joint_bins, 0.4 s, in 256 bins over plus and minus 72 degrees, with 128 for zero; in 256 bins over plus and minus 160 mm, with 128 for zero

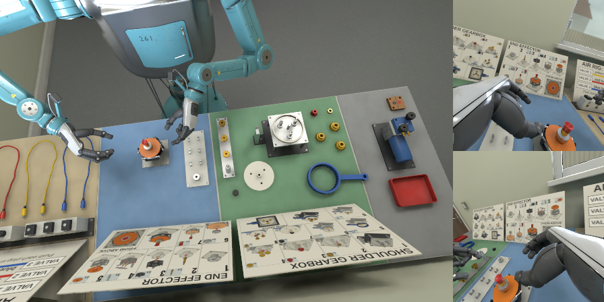R joints 130 72 -147 118 -1 5 152, 476 -209 1007, -1 82 -58, 100 1 0, 37, tips 15 21 124, 24 73 126, 7 73 125. L joints 29 24 -49 128 2 -63 100, 463 -14 972, 26 -80 -55, -96 -28 -5, 30, tips 15 -16 124, 15 -78 125, 6 -43 74. Torso joints 302. Base. Camera 824 151 1734, -33 1 -94, 17 98 -5

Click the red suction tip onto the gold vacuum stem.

done
